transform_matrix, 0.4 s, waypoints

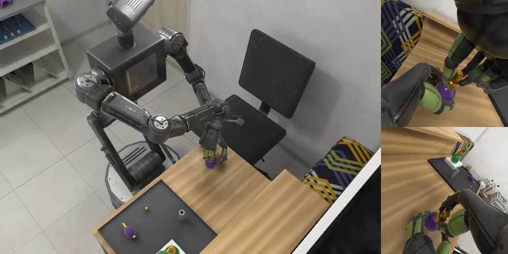R 464 63 91, 7 -2 -100, 33 -94 5, 23, tips 15 27 124, 24 65 125, 6 65 125, -10 43 56, -22 42 51. L 466 65 44, 22 -85 -48, -97 -26 1, 48, tips 15 -14 124, 21 -75 125, 4 -78 125, -12 -77 122, -28 -74 109. Base. Camera 945 -609 1332, -42 45 -79, 72 70 2
right matrix: 0.943 0.327 0.067 0.464 0.329 -0.944 -0.025 0.063 0.055 0.045 -0.997 0.091; gripper: 0.023; thumb: 0.015 0.027 0.124; index: 0.024 0.065 0.125; middle: 0.006 0.065 0.125; ring: -0.010 0.043 0.056; little: -0.022 0.042 0.051
left matrix: 0.130 -0.966 0.223 0.466 -0.467 -0.258 -0.846 0.065 0.875 0.006 -0.485 0.044; gripper: 0.048; thumb: 0.015 -0.014 0.124; index: 0.021 -0.075 0.125; middle: 0.004 -0.078 0.125; ring: -0.012 -0.077 0.122; little: -0.028 -0.074 0.109
base: 0.000 0.000 0.000

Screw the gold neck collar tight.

right matrix: 0.695 0.716 0.063 0.465 0.718 -0.696 0.000 0.062 0.044 0.045 -0.998 0.091; gripper: 0.034; thumb: 0.015 0.021 0.125; index: 0.024 0.073 0.126; middle: 0.006 0.072 0.125; ring: -0.010 0.042 0.057; little: -0.022 0.042 0.052
left matrix: 0.131 -0.966 0.223 0.466 -0.468 -0.258 -0.845 0.066 0.874 0.006 -0.486 0.044; gripper: 0.033; thumb: 0.015 -0.035 0.121; index: 0.021 -0.067 0.124; middle: 0.004 -0.068 0.123; ring: -0.013 -0.073 0.121
